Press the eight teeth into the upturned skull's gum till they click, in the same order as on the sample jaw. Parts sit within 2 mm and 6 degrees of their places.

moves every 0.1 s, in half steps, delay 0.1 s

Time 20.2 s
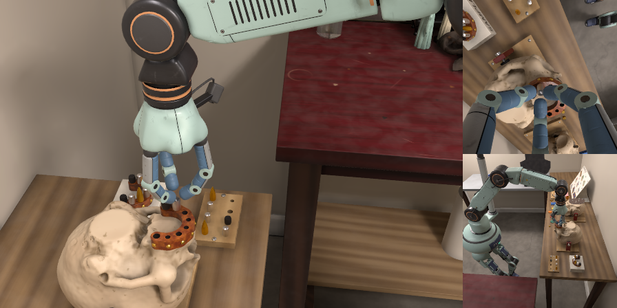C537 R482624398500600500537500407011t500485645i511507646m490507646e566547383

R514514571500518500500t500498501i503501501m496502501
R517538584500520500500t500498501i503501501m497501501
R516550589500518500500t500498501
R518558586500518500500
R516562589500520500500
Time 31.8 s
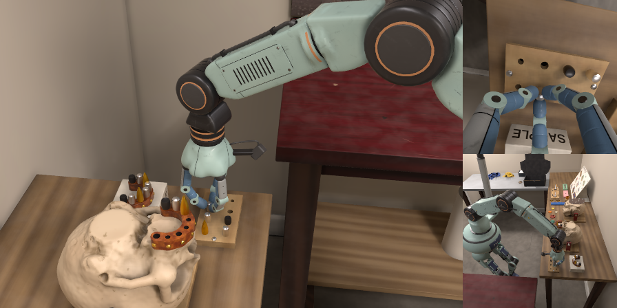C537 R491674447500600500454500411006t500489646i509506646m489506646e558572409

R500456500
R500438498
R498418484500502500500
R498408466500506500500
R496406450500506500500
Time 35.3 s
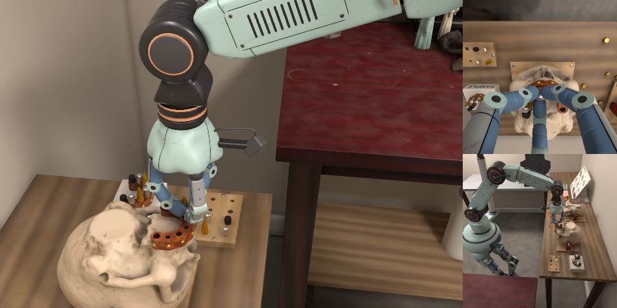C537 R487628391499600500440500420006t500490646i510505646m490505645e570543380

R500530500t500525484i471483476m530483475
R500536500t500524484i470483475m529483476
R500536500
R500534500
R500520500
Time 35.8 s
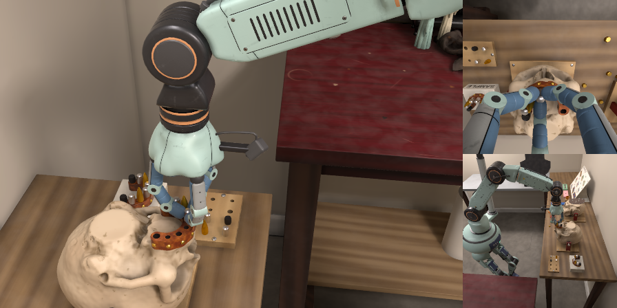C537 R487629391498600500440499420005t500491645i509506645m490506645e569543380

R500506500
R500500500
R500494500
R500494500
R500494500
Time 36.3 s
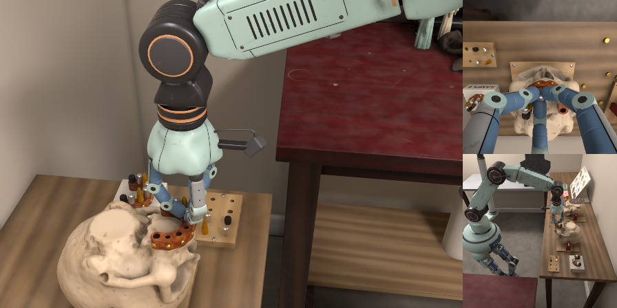C537 R487629391500600500440500420005t500491645i509506645m490506645e570543380

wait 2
R500496500t500513493i484490489m516491489
Rt500501500i499500500m501500500
R500488500t500498500i502501500m498501500
R502476501500502500500t500496500i503502500m497502500
R504464509500504500500t500497499
R507460521500506500500t500496500i503502500m497501500
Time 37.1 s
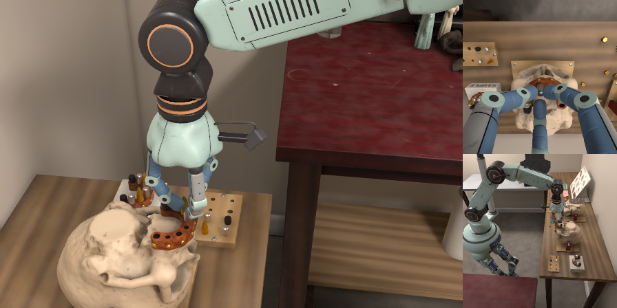C537 R487624392500600500439500421012t500486646i512507646m488507645e571542380

R514472548500512498500t500497501i503501501m498501501
R522492573500520498500t500497501i503501501m498501501
R527530584500524500500m498501501
R527560582500524500500t500498500
R525580574500524500500
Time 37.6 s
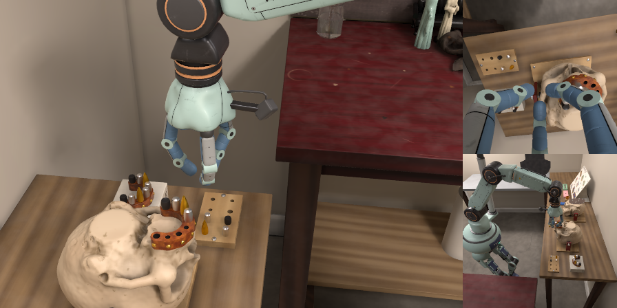C537 R493626410500600500426500433019t500483646i515509647m485509646e573542387

R521588565500524500500
R519594559500524500500
R518596555502522500500
R516598548502524500500
R514596540500524502500
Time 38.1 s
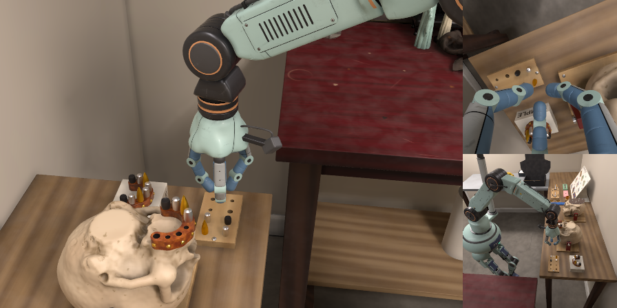C537 R497649425501600500414500449020t500482646i515509647m485509646e569548394

R511588526500520502500
R505580513502514500500
R501564506502508500500
R500550502
R500534500
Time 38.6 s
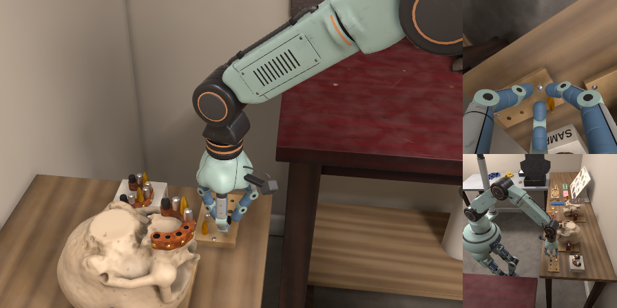C537 R499670430500600500408500461020t500482646i515509647m485509646e563557400

R500524498
hold
R500502500
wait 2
Rt500504500i496498500m504498500
hold
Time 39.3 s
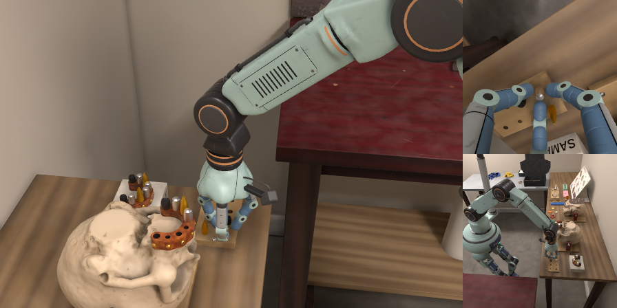C537 R499674430500600500408500461019t500482646i515509647m485509646e561560401

Rt500504500i495497500m504498500
Rt500504500i495497500m504498500
Rt500504500i495497500m504498500
Rt500501500i499499499m501500499
Rt500503498i494497496m506497496
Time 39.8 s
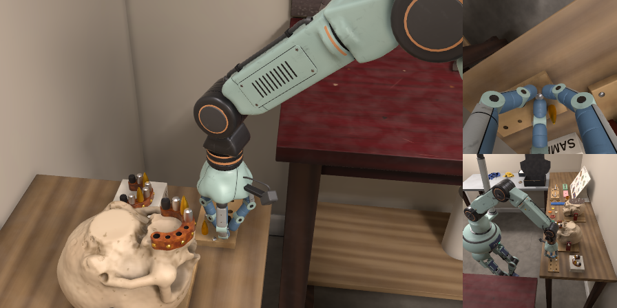C537 R499674430500600500408500461009t500487647i510506648m489506647e561560401

R500502500t500507496i489494493m511494493
R500500500t500510495i486492491m514492492
R500490500
R500478500i487493492m512493493
R500458500
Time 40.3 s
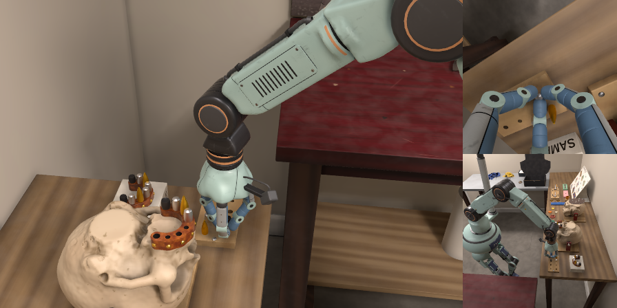C537 R499673430500600500408500461006t500488646i509505646m490506646e562559400

R500440498
R498422490
R494410483
R491406471
R488404460
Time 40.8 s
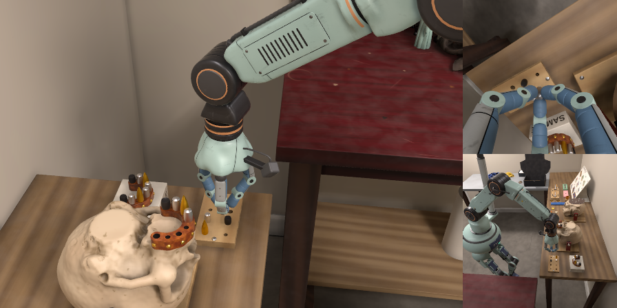C537 R498656428500600500408500461006t500488646i509505646m490506646e567551397

R484406454
R484408452
R483412449
R481414443
R479420435
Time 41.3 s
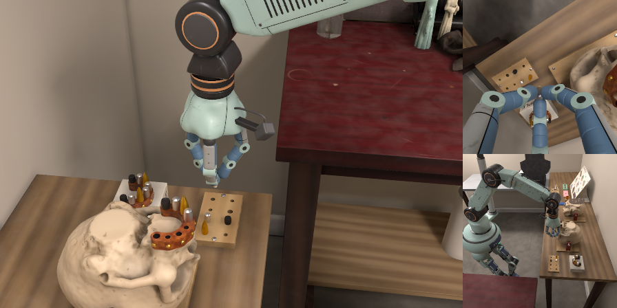C537 R494629414500600500408500461006t500488646i509505646m490506646e573541387

R478430429
R476452421
R473476418
R476504428
R481526443
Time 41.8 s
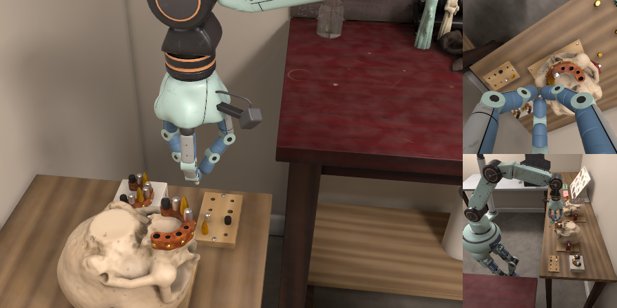C537 R488615394500600500408500461006t500488646i509505646m490506646e572541380

R492538467
R496538484
R499530496t500510495m511492493
R500520500
R500510500
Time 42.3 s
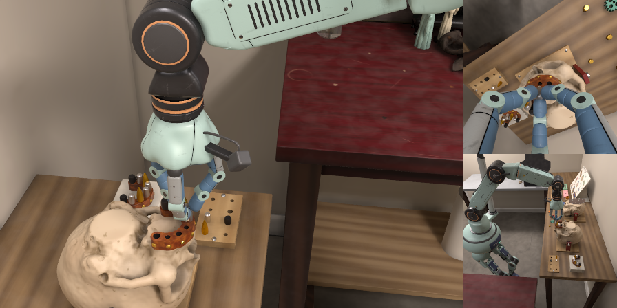C537 R486624387500600500408500461006t500488646i509505646m490505646e570542378

hold
hold
hold
R500504500
R498508500
R498514500
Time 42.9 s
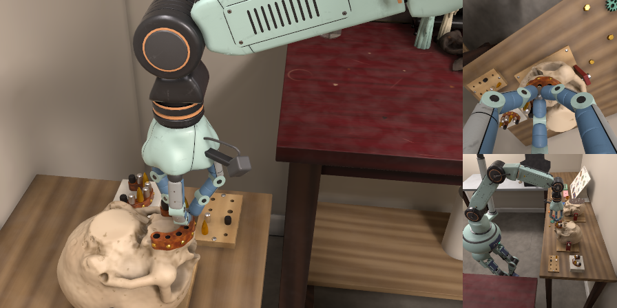C537 R486625387500600500408500461006t500488646i509505646m490505646e570542378

R500518500
R502514500
hold
hold
R500514500t500516490i480488486m519488486
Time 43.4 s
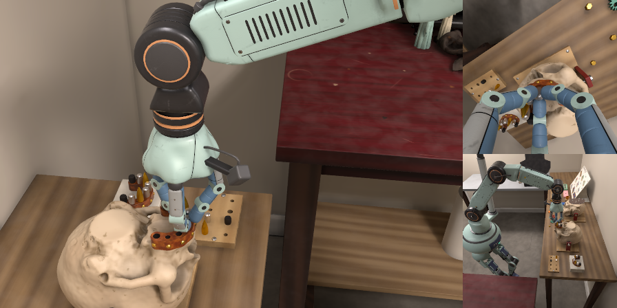C537 R486628387500600500408500461006t500488646i509505646m490505646e569543378

R500524500t500525484i471483476m529482476
R500530500t500525483i471483475m529482475
R498536500t500523485i470483474m530482475
R500536502
R500534502
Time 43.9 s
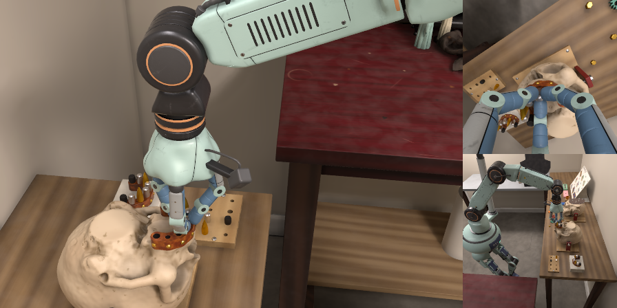C537 R486629387499600500408499461005t500489644i508505645m491506645e569543378

R500522500
R498508500
R500500502
R500494502
R500494502
